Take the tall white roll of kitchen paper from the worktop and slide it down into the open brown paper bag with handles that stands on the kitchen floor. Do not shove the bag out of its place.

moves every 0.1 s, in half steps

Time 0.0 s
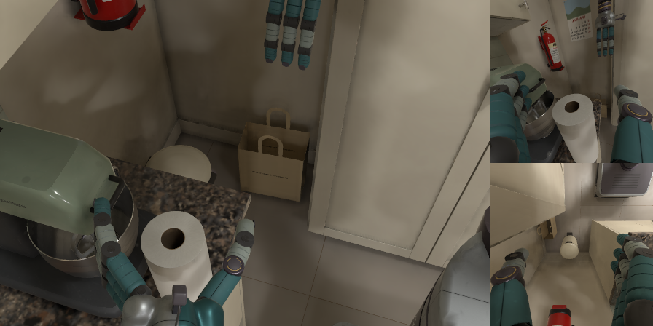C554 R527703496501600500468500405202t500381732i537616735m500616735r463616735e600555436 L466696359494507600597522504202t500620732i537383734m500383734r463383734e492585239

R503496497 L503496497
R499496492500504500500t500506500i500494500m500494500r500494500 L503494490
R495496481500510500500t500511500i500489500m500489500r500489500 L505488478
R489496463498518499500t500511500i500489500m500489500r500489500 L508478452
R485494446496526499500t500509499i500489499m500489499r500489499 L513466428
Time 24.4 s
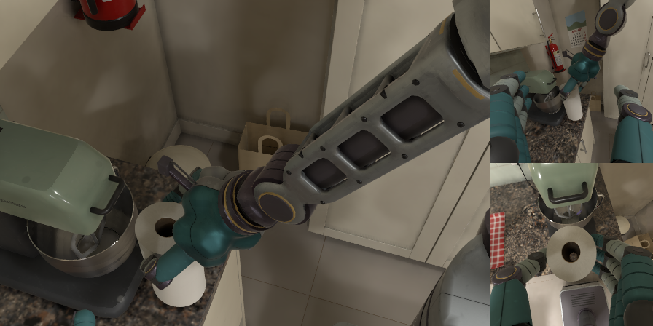C554 R463708366446580525548505587094t500439732i537553735m500561734r463556735e572547326 L475670304494507600597522504202t500620732i537383734m500383734r463383734e525562221

R522494600500524500500
R522494606502526501500
R521494610502528501500
R522494609502528501500
R524494610501528498500
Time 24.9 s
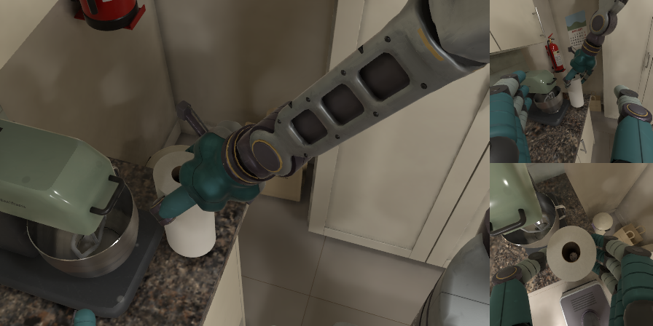C554 R468708393452580536567506574094t500439732i537553735m500561734r463556735e568548330 L475670304494507600597522504202t500620732i537383734m500383734r463383734e525562220

R524496610501528498500
R521494610503528500500
R521494610504528501500
R524496610503528500500
R523500611503528500500
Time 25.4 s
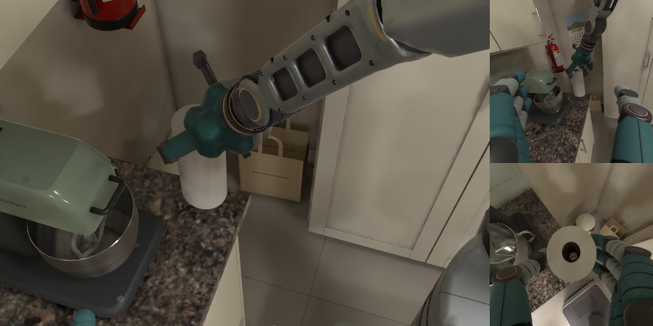C554 R473707421463581546583506556094t500439732i537553735m500561734r463556735e558553330 L475670304494507600597522504202t500620732i537383734m500383734r463383734e525562220

R521506610503528500500
R520514609503528500500
R518522608504526501500e427546526
R518530605504524501500e426546540
R518540602502524501500e425554545
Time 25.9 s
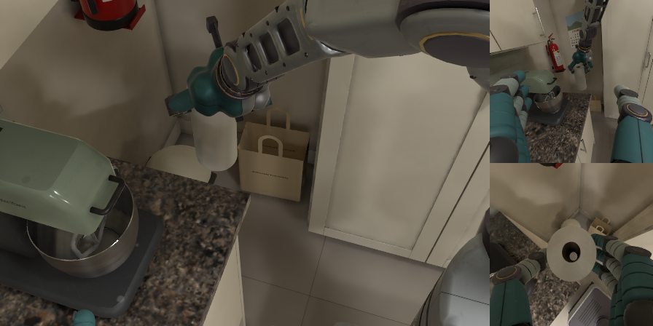C554 R478713450476580554594505535094t500439732i537553735m500561734r463556735e541563336 L475670304494507600597522504202t500620732i537383734m500383734r463383734e525562220

R514548597502524501500
R511558591502522501500
R509564587503520503500
R510572583502518501500
R508576579502516501500
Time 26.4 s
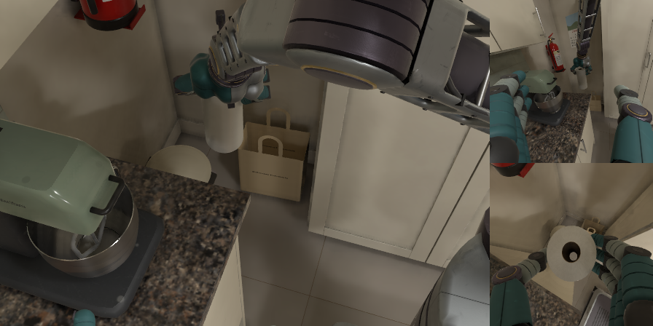C554 R481729474487580558599505515094t500439732i537553735m500561734r463556735e521582348 L475670304494507600597522504202t500620732i537383734m500383734r463383734e525562220

R506578575502516501500
R506578575503516503500
R506580575500516503500
R507580573500514503500
R507574570500514503500
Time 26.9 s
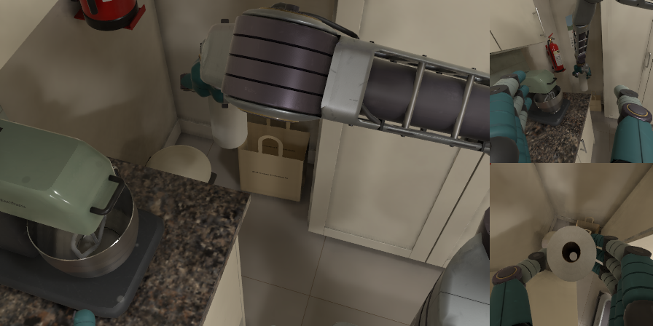C554 R482750493497580559600504499094t500439732i537553735m500561734r463556735e506607360 L475670304494507600597522504202t500620732i537383734m500383734r463383734e525562220

R507566565503512503500
R505550548503508503500
R503532531500506503500
R501512514500502503500
hold
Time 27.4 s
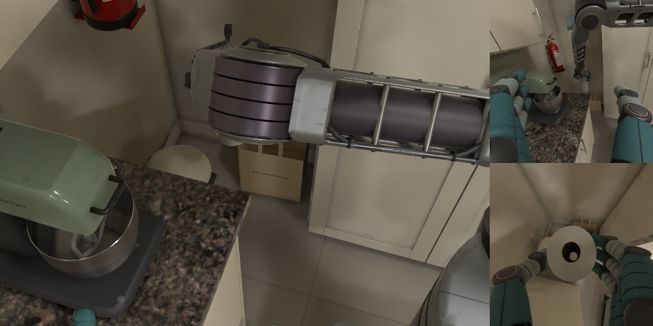C554 R483762505502580560599505490094t500440732i537553735m500561734r463556735e501624366 L475670304494507600597522504202t500620732i537383734m500383734r463383734e525562220

hold
hold
hold
hold
R500498500
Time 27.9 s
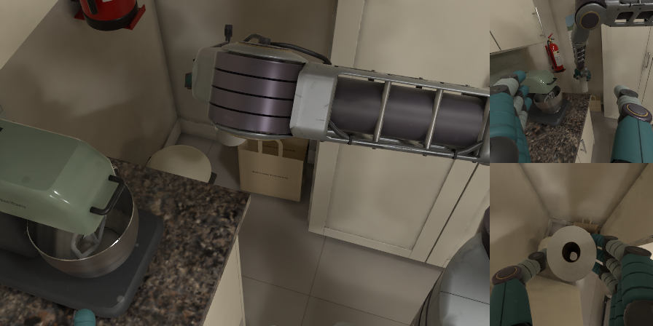C554 R483762504501580560599505491094t500440732i537553735m500561734r463556735e501623367 L475670304494507600597522504202t500620732i537383734m500383734r463383734e525562220

R500500500
hold
R503498500
hold
hold
R503500500 L504500501
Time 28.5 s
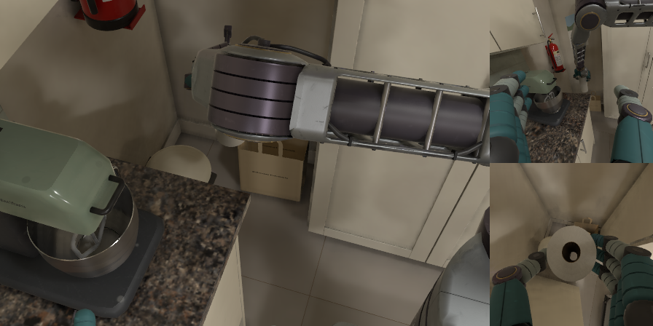C554 R483762504501580560599505491094t500440732i537553735m500561734r463556735e501623366 L475670304494507600597522504202t500620732i537383734m500383734r463383734e525562220

R503506500e498518499 L504506501e493514499
R504518501e498530499 L503518503e494524501
R504530501e498542499 L502530501e496536502
R503540503e498552499 L502538501e494546501
R502548501e497558500 L503546500e491552498
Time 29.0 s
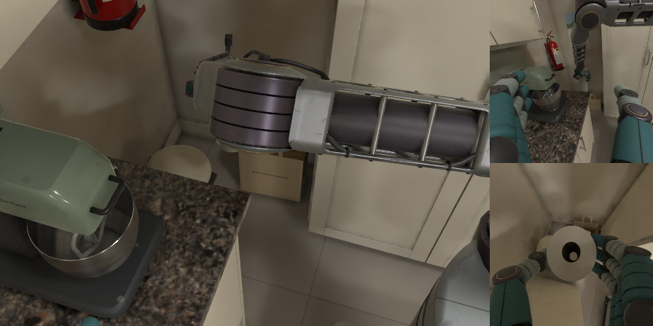C554 R483770504501580560599505491094t500440732i537553735m500561734r463556735e501629367 L475678304494507600597522504202t500620732i537383734m500383734r463383734e525568220

R503552500e497562500 L504552501e487556497
R503546500e498556499 L504548501e488552498
R502540501e498552499 L503542503e493548499
R502538501e498550499 L503538503e496544502
R504542501e497552500 L504540501e494546501
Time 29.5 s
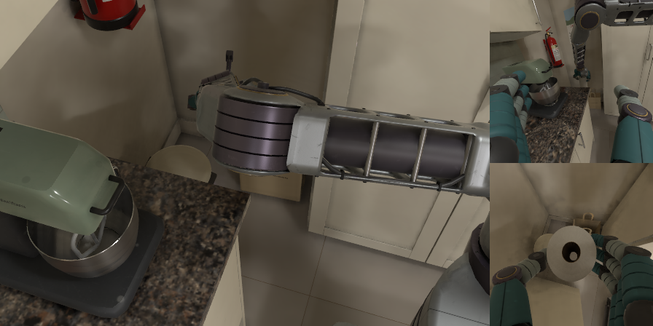C554 R483783504501580560599505491094t500440732i537553735m500561734r463556735e501642367 L475691304494507600597522504202t500620732i537383734m500383734r463383734e523581220

R504540501e498550499 L504540501e494544501
R502536501e498548499 L503536503e496544502
R502538501e498550499 L503538503e496546502
R502538501e498550499 L503538500e499546502
R503542500e498554499 L503542500e496548499
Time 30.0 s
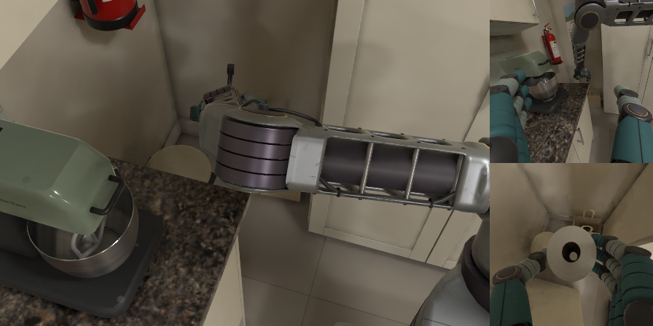C554 R483794504501580560599505491094t500440732i537553735m500561734r463556735e501653367 L475702304494507600597522504202t500620732i537383734m500383734r463383734e523592220

R503538500e498550496 L502538501e497546500
R504542501e497554497 L503540503e494548501
R502538501e498552499 L504540501e496546502
R502540501e498552499 L504540501e496546502
R502538501e498552499 L502540501e497546500
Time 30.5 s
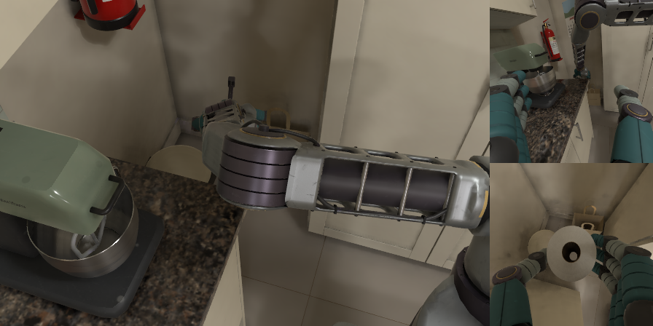C554 R483805504501580560599505491094t500440732i537553735m500561734r463556735e501664367 L475713304494507600597522504202t500620732i537383734m500383734r463383734e524603220

R503542500e498554499 L503542503e496548499
R503540500e498552499 L504540501e497548500
R503532500e499548494 L504532501e503542503
R502520501e499538494 L503520500e505530504
R503508500 L502508501e500516503
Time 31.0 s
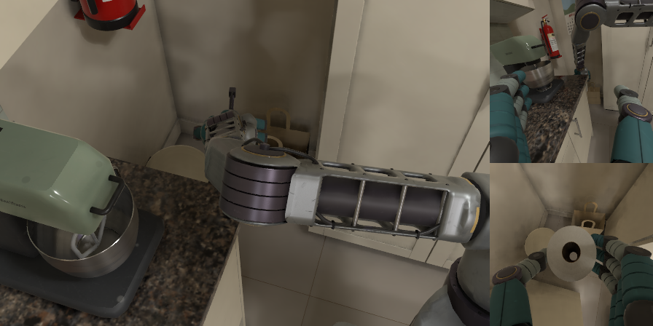C554 R483814504501580560599505491094t500440732i537553735m500561734r463556735e501674366 L475722304494507600597522504202t500620732i537383734m500383734r463383734e525613220

hold
hold
R502500501
hold
hold
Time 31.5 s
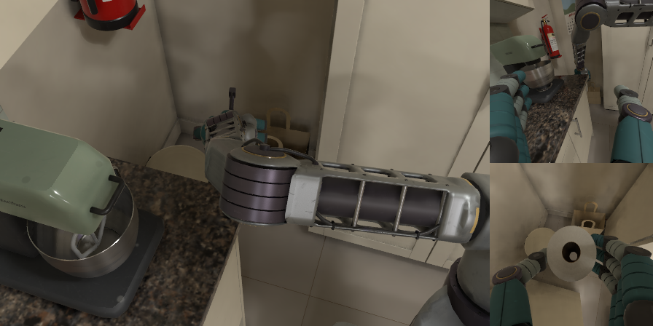C554 R483814504501580560599505491094t500440732i537553735m500561734r463556735e501675366 L475722304494507600597522504202t500620732i537383734m500383734r463383734e525613220

R510498510 L504496501
R518500525
R534502551
R544504572
R555504588
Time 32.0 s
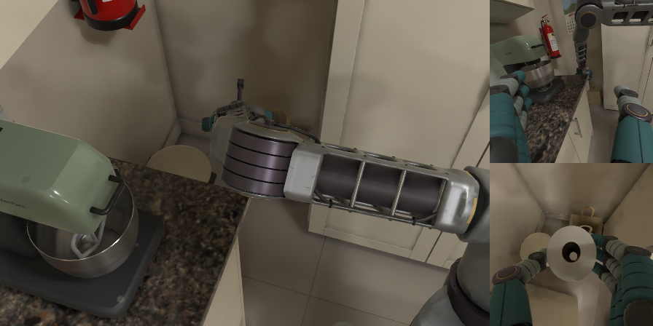C554 R490815515502580560600504491094t500440732i537553735m500561734r463556735e502673377 L475722304494507600597522504202t500620732i537383734m500383734r463383734e525613220

R558506594
R559506595500500503500
R559504595
R558504594
R558504594
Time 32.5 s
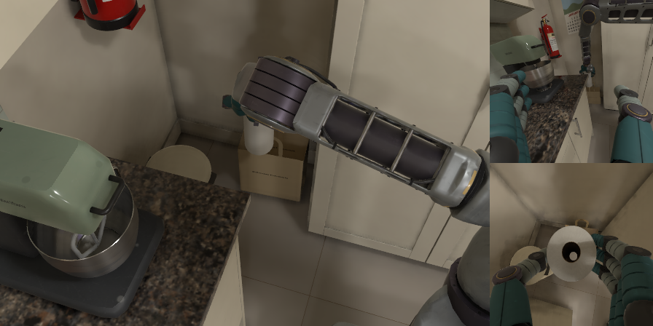C554 R504818539502580560600504491093t500440732i537553735m500561734r463556735e510668407 L475722304494507600597522504202t500620732i537383734m500383734r463383734e525613220

R558504591
R556504590
R555506588
R555510588
R554518585
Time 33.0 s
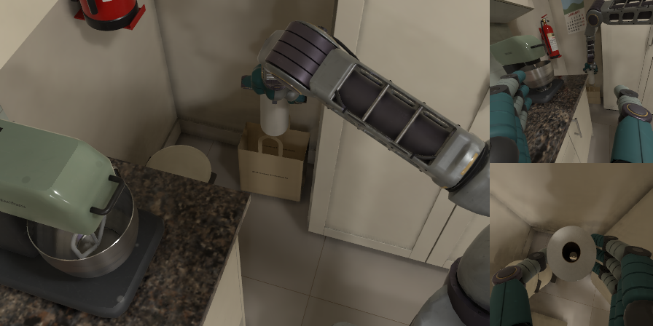C554 R519822562502580560599504491093t500440732i537553735m500561734r463556735e522670431 L475722305494507600597522504202t500620732i537383734m500383734r463383734e525613220

R552524581
R546536573
R541550567
R527568546
R517580524
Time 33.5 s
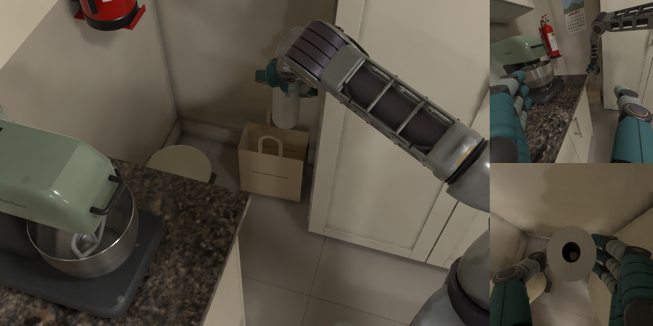C554 R528836579502581559599504491093t500440732i537553735m500561734r463556735e532684448 L475722305494507600597522504202t500620732i537383734m500383734r463383734e525613220

R503588505
R501592498
R498592499
R498590496
R500588497
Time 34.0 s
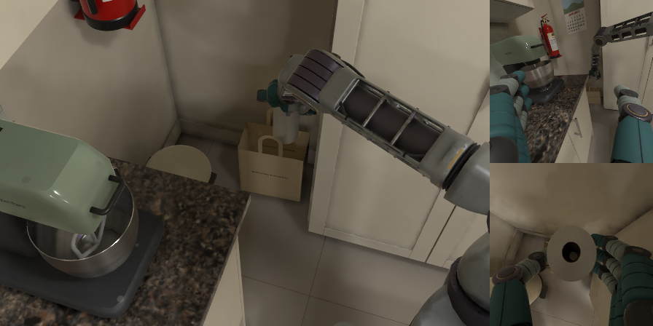C554 R529860579502581559599504491093t500440732i537553735m500561734r463556735e534706452 L475722305494507600597522504202t500620732i537383734m500383734r463383734e525613220

R498590496
R500590497
R498588499 L501498498
R498586499
R500588497
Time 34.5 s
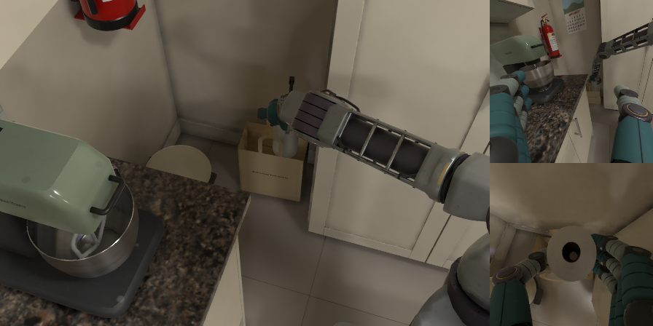C554 R529884580502581559599504491093t500440732i537553735m500561734r463556735e537733449 L475722305494507600597522504202t500620732i537383734m500383734r463383734e525613220

R498586496
R498582496
R495576493
R495566491
R494556492
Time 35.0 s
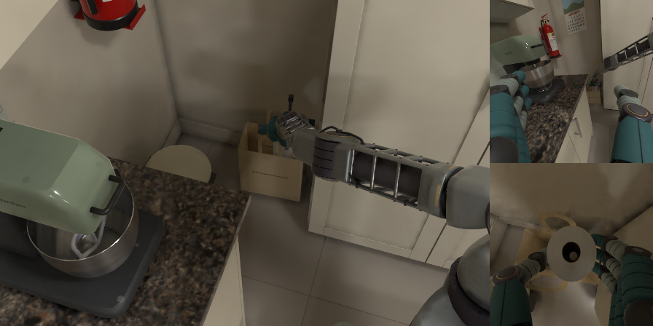C554 R529904578502581559599504490093t500440732i537553735m500561734r463556735e548761444 L475722305494507600597522504202t500620732i537383734m500383734r463383734e525613220

R492546494
R494536498t500510499i500493499m500494500r500495499
R495530496
R499522492
hold
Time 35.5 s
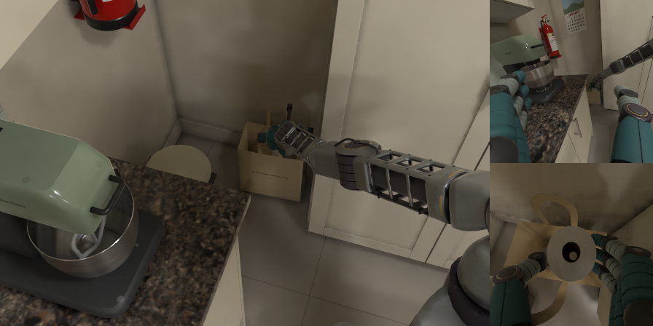C554 R528913577502580560599504491093t500440732i537553735m500561735r463555734e564774446 L475722305494507600597522504202t500620732i537383734m500383734r463383734e525613220

R497498497
hold
hold
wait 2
R503494497
hold
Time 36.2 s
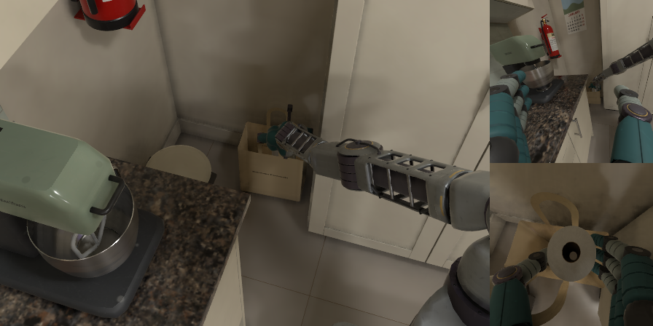C554 R528913577501580560599505492092t500440732i537553735m500560735r463554734e565775446 L475722305494507600597522504202t500620732i537383734m500383734r463383734e525613220

hold
hold
Rt500504499i500499499m500498499r500501500
Rt500494500i500510500m500505500r500510501
Rt500487500i500517500m500510500r500515500
Rt500486500i500517500m500510500r500514500
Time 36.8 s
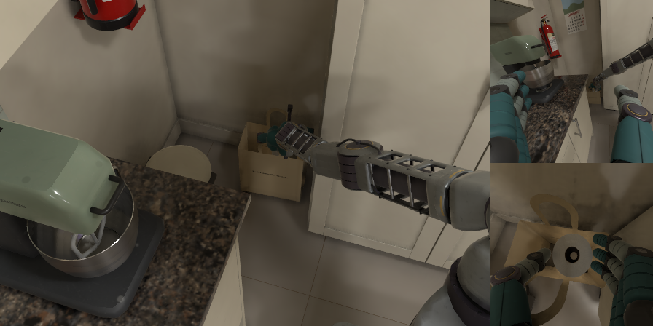C554 R528913577501580560600505492106t500433732i537564735m500567735r463565735e565775446 L475722305494507600597522504202t500620732i537383734m500383734r463383734e525613220

Rt500490500i500510500m500506500
Rt500496500
hold
R501490498t500497500i500503500m500503500r500503500
R500478500t500494500i500506500m500506500r500506500
